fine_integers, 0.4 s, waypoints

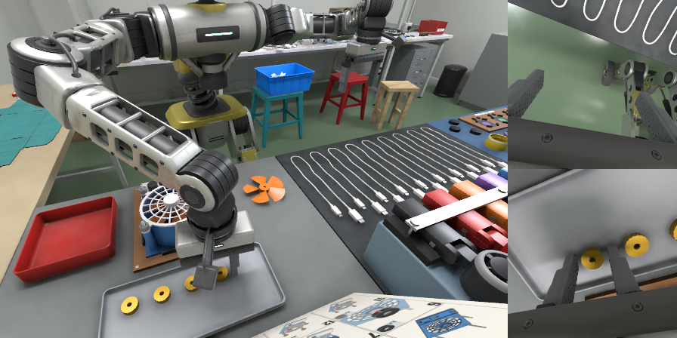R 552 -199 818, -1 0 -100, -23 -97 0, 36. L 266 381 972, 0 0 -100, 0 -100 0, 110. Base. Camera 789 -259 1223, -70 38 -60, 47 88 0
55235,-19850,81779,31166,-3689,-77,3625,26607,38122,97220,31416,13,20,11000,0,0,0

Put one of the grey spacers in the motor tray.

53120,-21746,89912,31161,-3690,-80,3626,26632,38092,97220,31416,14,23,11000,-20,2,-2
